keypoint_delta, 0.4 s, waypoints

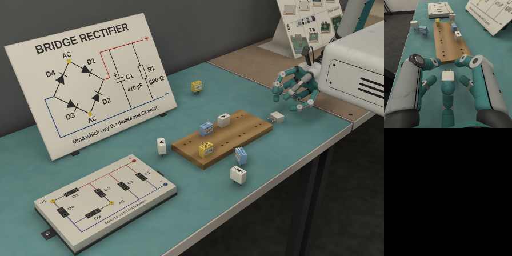R 278 569 1071, -74 47 -48, 0 72 70, 45, tips 0 -37 147, 35 -11 146, 20 28 146, 12 -17 93, -33 -11 147. Camera 632, 0 53 85, 100 -1 0

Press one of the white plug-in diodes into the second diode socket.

R488541491500504504500496499t500500500i500500500m500500500r500500500l500500500
